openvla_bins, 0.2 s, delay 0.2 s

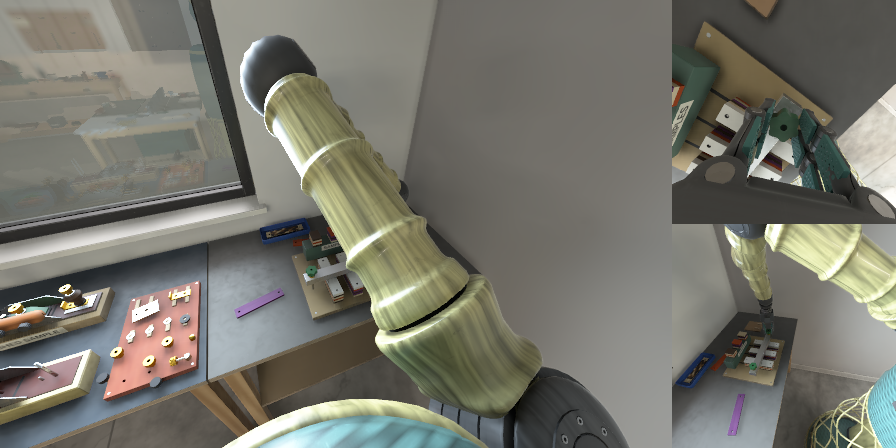R 179 83 915, 0 77 63, 65 48 -58, 34. Base. Camera 757, 0 -77 -63

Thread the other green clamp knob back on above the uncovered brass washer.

128 128 129 128 128 128 114 128 128 128
